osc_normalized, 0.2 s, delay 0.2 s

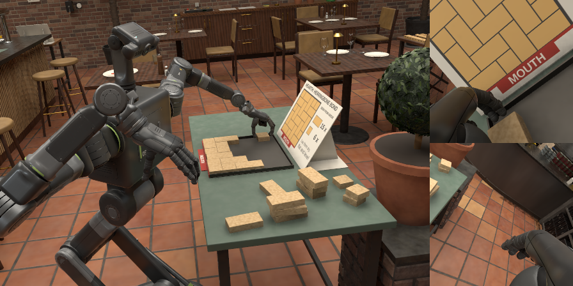R 329 -289 350, 0 0 -100, 94 35 0, 96, tips 15 -12 123, 21 106 124, 4 106 125, -13 107 122, -28 104 102. L 224 718 31, 6 3 -100, -86 -50 -6, 63, tips 16 -7 125, 24 -85 125, 7 -85 125, -10 -41 59, -22 -41 53. Base. Camera 783 -969 783, -40 82 -41, 91 41 -7

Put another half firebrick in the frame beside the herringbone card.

[0.000, 0.000, 0.000, 0.000, 0.000, 0.000, -1.00, 0.000, 0.000, 0.000, 0.000, 0.000, 0.000, 0.000, 0.000, 0.000, 0.000, 0.000, 0.000, 0.000, 0.000, 0.000, 0.046, 0.028, 0.000, 0.000, 0.000, 0.000, -0.32, 0.000, 0.000, 0.000, 0.000, 0.000, 0.000, 0.000, 0.000, 0.000, 0.000, -0.004, 0.009, -0.003, 0.000, 0.007, 0.000, 0.000, 0.000]
